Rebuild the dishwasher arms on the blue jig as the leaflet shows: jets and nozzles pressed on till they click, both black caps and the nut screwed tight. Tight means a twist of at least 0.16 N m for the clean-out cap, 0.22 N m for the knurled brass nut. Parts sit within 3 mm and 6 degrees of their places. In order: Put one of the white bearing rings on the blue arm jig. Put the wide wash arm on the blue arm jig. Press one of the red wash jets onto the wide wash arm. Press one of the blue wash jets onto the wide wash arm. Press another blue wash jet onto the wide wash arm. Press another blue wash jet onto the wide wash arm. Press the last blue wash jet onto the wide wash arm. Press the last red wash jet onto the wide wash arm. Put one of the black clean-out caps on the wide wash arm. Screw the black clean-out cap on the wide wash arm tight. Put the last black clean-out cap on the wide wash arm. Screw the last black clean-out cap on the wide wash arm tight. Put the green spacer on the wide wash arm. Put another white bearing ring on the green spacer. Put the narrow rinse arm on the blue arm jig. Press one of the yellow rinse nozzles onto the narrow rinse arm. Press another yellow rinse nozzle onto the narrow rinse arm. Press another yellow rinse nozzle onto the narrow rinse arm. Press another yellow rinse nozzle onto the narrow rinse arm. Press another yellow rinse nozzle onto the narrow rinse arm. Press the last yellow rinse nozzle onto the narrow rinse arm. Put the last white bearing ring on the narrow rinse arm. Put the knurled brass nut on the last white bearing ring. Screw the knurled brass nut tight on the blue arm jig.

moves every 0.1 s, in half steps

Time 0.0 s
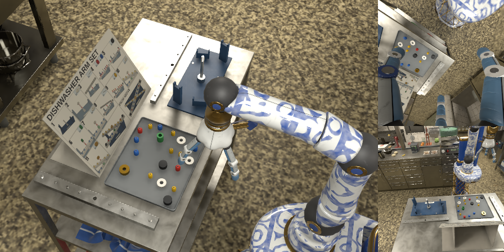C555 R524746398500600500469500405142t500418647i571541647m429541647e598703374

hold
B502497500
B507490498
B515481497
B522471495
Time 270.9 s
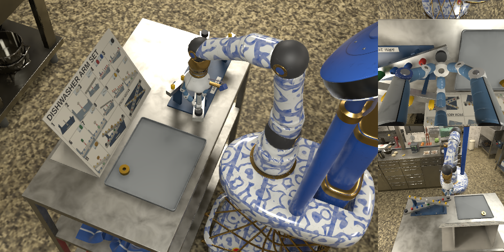C555 R517806492500600499420499440025t500479646i519511646m484509646e569704442

R513458600i492494496m507497498
R512460598
R514460599
R513460600
R513460600
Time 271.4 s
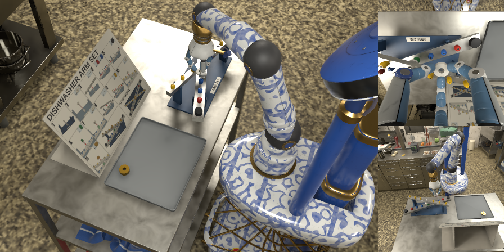C555 R521795518500600499420499439025t500479646i520511646m484510646e552709447

R515466597e438532547
R515472590e437538549
R510488566e436542534
R506502541e434546517
R502504517e456532504
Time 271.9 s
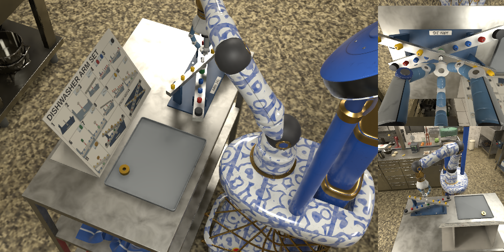C555 R524790537500600499420499440025t500479646i520511646m484510646e535719457

hold
hold
R502506497501500503500
R501514494
R500522496499502502500
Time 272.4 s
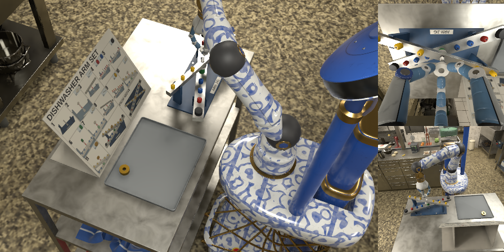C555 R524792537499600500420499439025t500479646i520511646m484510646e533720457

R499526497
R500526500
R501522498
R501516498i491495496m506496497
R500514500e490508501
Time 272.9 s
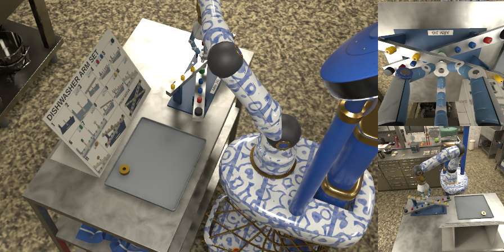C555 R524798537499600499420498440025t500479646i520511646m484510646e532722457

R500512500e488508500
R500510500e493506500
R500506500e497504501
Re497502501
hold
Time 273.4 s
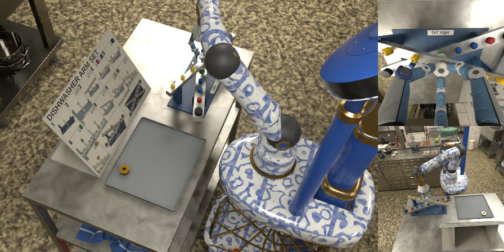C555 R524800537499600499420498440025t500479646i519511646m484509646e530723457

hold
R502514501
R502526501e485514503
R502524501e483516502
R500514500e488510500
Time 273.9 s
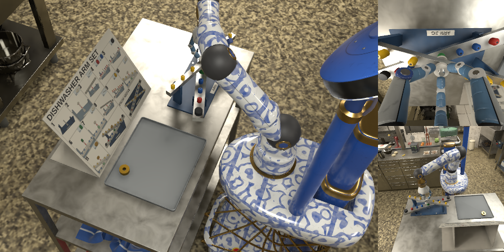C555 R524804537499600499420498440025t500479646i519512646m483510646e528725457

Re496504500
R500502500
hold
hold
Rt500503499i495497498m504498498
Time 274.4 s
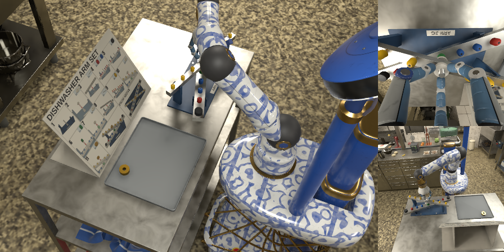C555 R524805537499600499420498440026t500479646i519511646m483510646e527726457

Rt500501500i499500500m501500500
Rt500499500i501500500m499500500
Rt500498500i501501500m499501500
Rt500498500i502501500m498501500
Rt500497500i502501500m497501500
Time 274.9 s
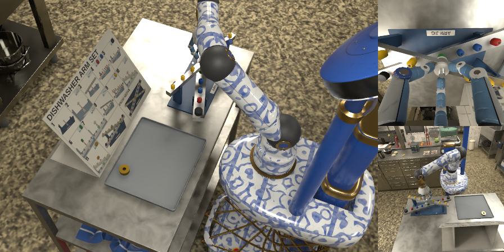C555 R524805537499600499420498440030t500477647i521513647m481511647e527726457

Rt500495500i505502500m493504500
Rt500495500i503501500
hold
Ri501500500
hold
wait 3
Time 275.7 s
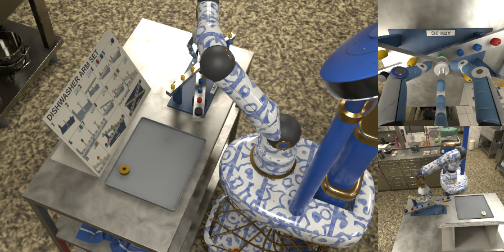C555 R524805537499600499420498440042t500471647i525514647m475514647e527726457

R501486498t500498500i502501500m499501500
R501466498500498500500
R499450495500496500500m499501500
R494446487500494500500
R487452474500492500500
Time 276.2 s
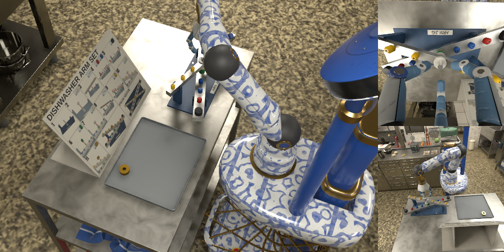C555 R523796536499600499422498438045t500470647i527515647m474515647e530722455

R483462462500492500500
R476476449500490500500
R470488436498488499500e512488447
R466500424498486499500e513490438
R460512414500482500500e516490433
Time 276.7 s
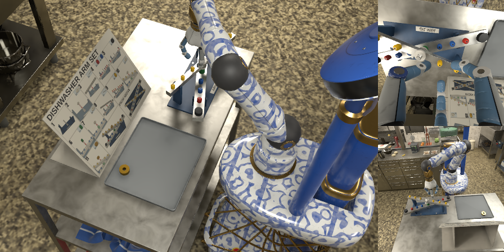C555 R516790521499600500428499430045t500470647i527515647m474515647e534718442

R457520408500480500500e518494429
R454528401498478499500e517498431
R451532402498478499500e516502437
R449532405498476499500e515504442
R448534407500476500500e512508447
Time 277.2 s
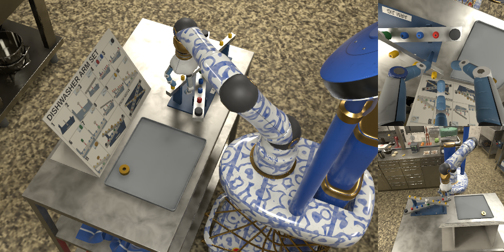C555 R504798496499600500443500418045t500470647i527515647m474515647e539718424

R443534407500476500500e508510451
R441534407497476501500e503514455
R438532413497476501500
R435532413500476500500
R432532414500476500500
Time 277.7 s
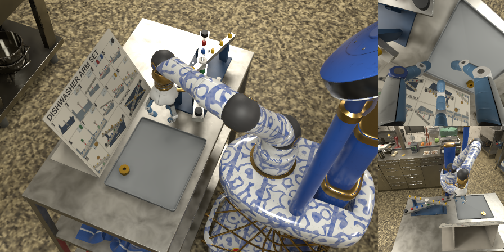C555 R489806475500600500461500408045t500470647i527515647m474515647e539722412

R430534417499476502500
R428534421499476502500e477532472
R427532423499478502500
R425534422499480502500
R425536422499480502500
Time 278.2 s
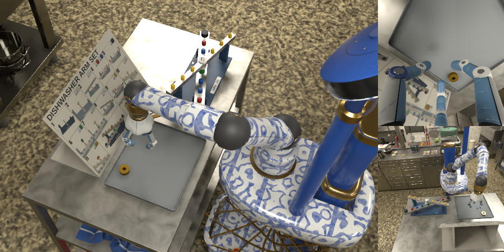C555 R469816451500600500483501401045t500470647i527515647m474515647e533731405

R428538425499482502500
R437538438499486502500
R455536458499490502500
R476526477499494502500
hold
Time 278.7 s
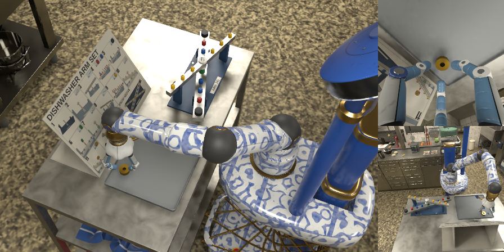C555 R455825437501600501495501400045t500470647i527515647m474515647e526741402

hold
R499500502
hold
R500506500
R504514500
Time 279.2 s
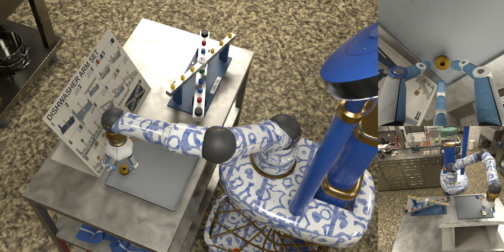C555 R455826436500600500495500400045t500470647i527515647m474515647e526741402

R505524499
R503530499
R500528500t500505500i495498500m505497500
R500522500
R500514500t500505500i495498500
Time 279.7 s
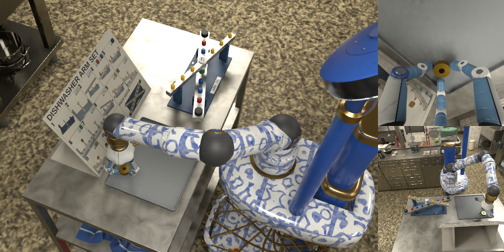C555 R455832436500600500495500400041t500472647i525514647m476514647e525743401

Rt500505500i495497500m505497500
R502502501t500505500i496497500m505497500
Rt500505500i500499500m505497500
Rt500504498i494496497m506496497
Rt500512494i483490491m516491491
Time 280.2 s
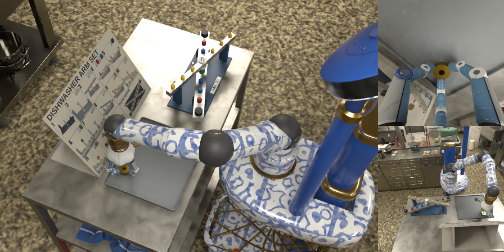C555 R455834436500600500495500400031t500478647i521513647m480512648e525744401

Rt500518490i475485485m524486485
Rt500514494i480489490m519490490
Rm518490490
R500488500
R502468501
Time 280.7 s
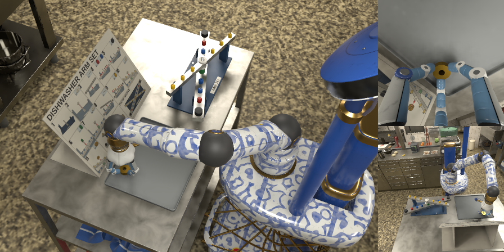C555 R455833436500600500495500400028t500479646i520512646m482510646e525743401

R508454507
R516446516
R525446529500498500500t500515493i479488489m519490489
R535450539t500517492i477486487m522489488
R547454551500498500500t500519491i474485485m524488486
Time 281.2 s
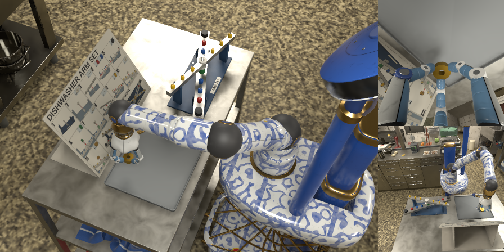C555 R461820442499600500496500400028t500479646i520512646m482510646e530735403

R559454562501498498500t500520490i473484484m525487485
R565458571501496498500e531460523
R569464575501496498500e530462524
R571468576501496498500e529462529
R570470578501496498500e528462535
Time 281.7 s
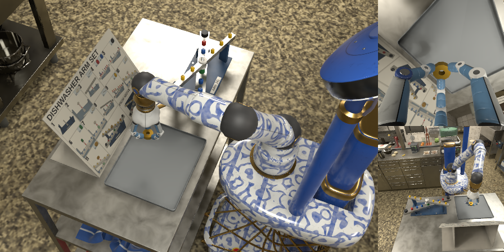C555 R477810459499600500499500400028t500479646i520512646m482510646e539724410

R568470582501496498500e524466537
R567470583501496498500e521470540
R564470584501496498500e518474541
R561472586501496498500
R558472587501496498500
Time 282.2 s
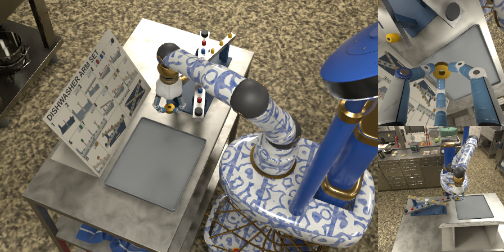C555 R495802481499600500503500400028t500479646i520512646m482510646e545715421

R554470590501496498500
R553470591501496498500
R550470592503496499500e497494549
R548470593502496501500e491498548
R545470593
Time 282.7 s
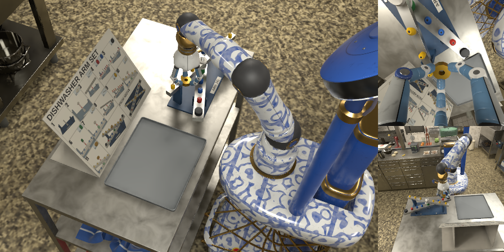C555 R509795505499600500506500400028t500479646i520512646m482510646e546712435

R544472595501498498500
R541474596501496498500
R540476593
R541478591502498501500m526488485e504504569
R532484568504498500500e519496555
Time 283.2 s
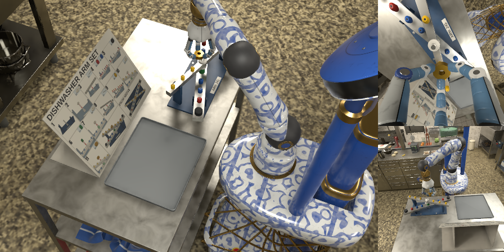C555 R520788530500600499509499400028t500479646i520512646m482511646e542714453

R517492531
hold
hold
hold
hold
